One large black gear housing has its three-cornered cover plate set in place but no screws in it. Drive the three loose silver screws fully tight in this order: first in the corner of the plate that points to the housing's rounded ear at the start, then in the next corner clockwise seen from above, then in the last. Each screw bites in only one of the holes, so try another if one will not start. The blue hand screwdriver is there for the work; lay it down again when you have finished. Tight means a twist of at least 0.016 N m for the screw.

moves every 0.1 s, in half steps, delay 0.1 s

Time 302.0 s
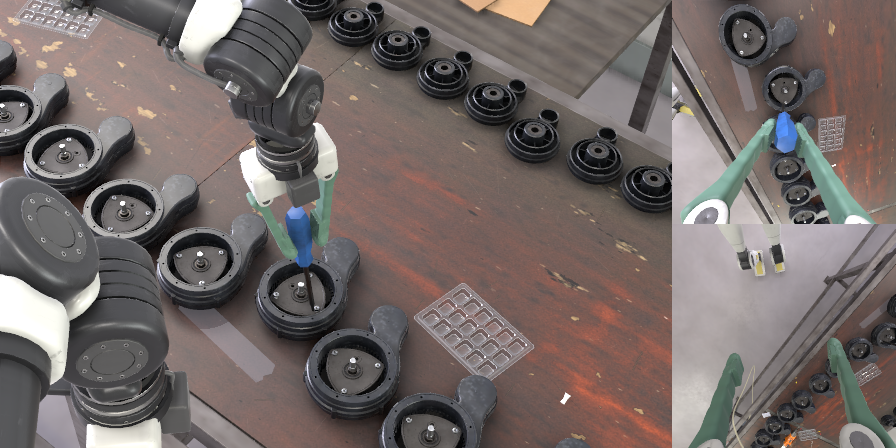C550 R468708354500600500489500599124e462626282 L499759463511599506586487549023e424657474

L502500502490404495500
L502500502490404495500
L500500504490404495500e500520506
L500498504490404495500
L500500504490404495500
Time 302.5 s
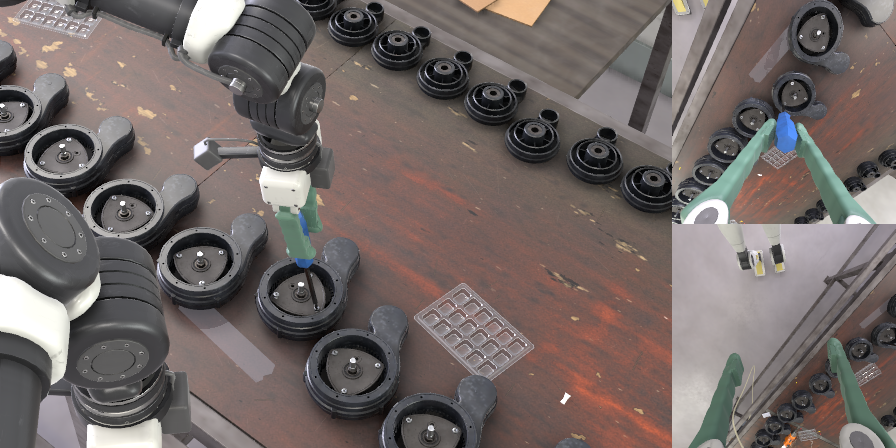C550 R468708354500600500489500599124e462626282 L500759464511599506503493600023e424661475

L500500502490406495500
L498500502490406495500
L498498502490410495500
L498500500494444496500
hold
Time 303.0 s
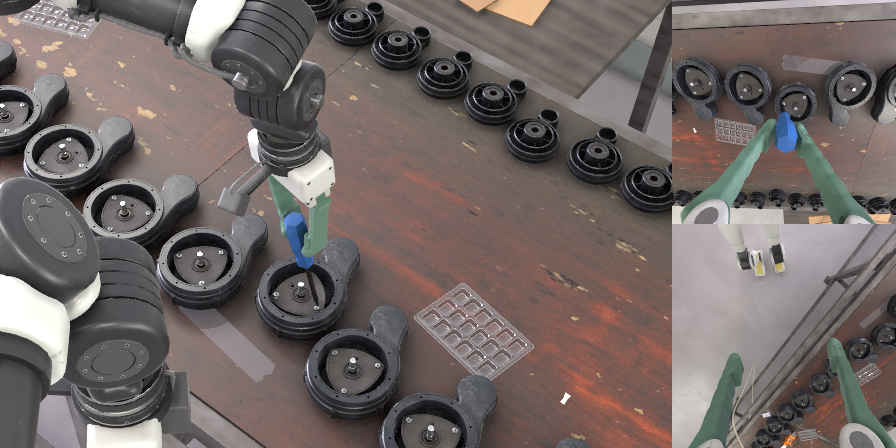C550 R468708354500600500489500599124e462626282 L500759464511599506430503571023e424663476

L500500500500498500500
hold
hold
L498502500
L498504502
L498508502
